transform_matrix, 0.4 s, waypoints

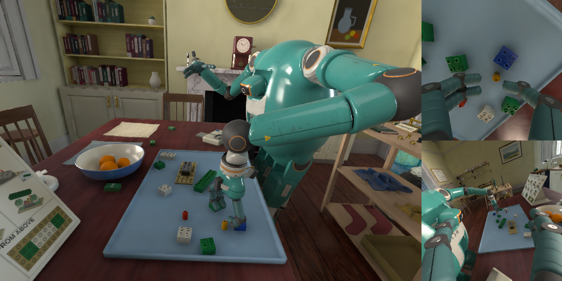R 352 -217 375, 8 99 -11, 95 -11 -28, 126, tips 0 -75 146, 12 74 147, -12 74 147. L 381 439 47, 2 -11 -99, -29 95 -11, 32, tips 0 25 130, 12 -24 130, -12 -24 130. Base. Camera 526 843 427, -22 -90 -37, -98 21 5
right matrix: 0.292 0.953 0.079 0.352 0.082 -0.107 0.991 -0.217 0.953 -0.283 -0.110 0.375; gripper: 0.126; thumb: 0.000 -0.075 0.146; index: 0.012 0.074 0.147; middle: -0.012 0.074 0.147
left matrix: -0.955 -0.294 0.024 0.381 -0.295 0.950 -0.105 0.439 0.008 -0.108 -0.994 0.047; gripper: 0.032; thumb: 0.000 0.025 0.130; index: 0.012 -0.024 0.130; middle: -0.012 -0.024 0.130
base: 0.000 0.000 0.000

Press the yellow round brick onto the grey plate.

right matrix: 0.292 0.954 0.074 0.352 0.084 -0.103 0.991 -0.217 0.953 -0.283 -0.110 0.375
left matrix: -0.957 -0.288 0.023 0.380 -0.289 0.952 -0.105 0.444 0.008 -0.107 -0.994 0.036; index: 0.012 -0.025 0.131; middle: -0.012 -0.025 0.131
